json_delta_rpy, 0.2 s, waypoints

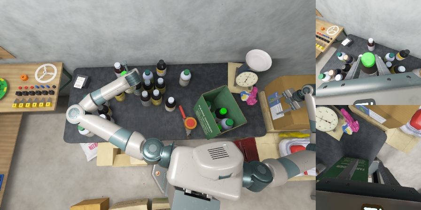R 568 -500 1157, -10 14 -98, -84 -55 0, 80. L 523 552 1278, 42 46 -78, 74 -67 0, 49. Base. Camera 34 193 2279, 31 9 -95, 23 -97 -2

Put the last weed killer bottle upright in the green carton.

{"right": {"position": {"x": -0.6, "y": -0.6, "z": 0.0}, "rotation": {"roll": 0.1, "pitch": -0.1, "yaw": 0.0}}, "left": {"position": {"x": 36.4, "y": -72.1, "z": 13.6}, "rotation": {"roll": 0.3, "pitch": -0.3, "yaw": -5.5}, "grip": 0.31}, "base": {"forward": 0.1, "left": 0.0, "turn_left": 0.0}}
